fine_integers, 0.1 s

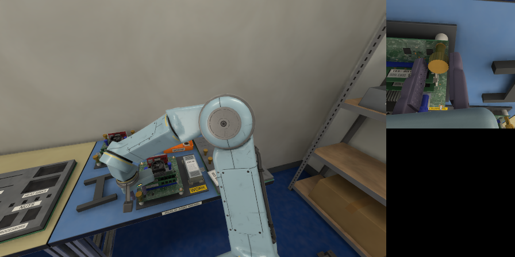R 377 282 46, 0 0 -100, -28 96 0, 29. Camera 26 160 527, 82 -23 -53, -28 -96 0
37690,28163,4608,-4386,31088,-12,2946

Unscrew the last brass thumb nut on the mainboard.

38419,28161,4608,3266,31228,-19,2946
